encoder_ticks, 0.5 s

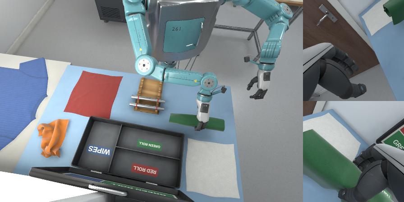R joints 59 2 -66 76 13 -93 78, 551 -8 961, 1 0 -100, 94 -33 0, 52, tips 16 14 124, 21 81 125, 4 81 125. L joints 37 67 -44 120 44 -64 45, 457 312 992, 0 0 -100, -100 8 0, 34, tips 15 -23 124, 21 -71 126, 4 -71 125. Torso joints 391. Base. Camera 765 -314 1683, -45 12 -89, 19 98 3
2719,2069,1299,2910,2197,991,2936,52,16,14,124,21,81,125,4,81,125,2465,2814,1546,3417,2546,1321,2563,34,15,-23,124,21,-71,126,4,-71,125,391,0,0,2048

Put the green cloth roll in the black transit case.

2736,2124,1323,2964,2217,972,2912,38,19,51,114,20,57,120,4,66,122,2464,2814,1546,3417,2546,1322,2563,34,15,-22,125,21,-71,126,4,-71,126,391,0,0,2048
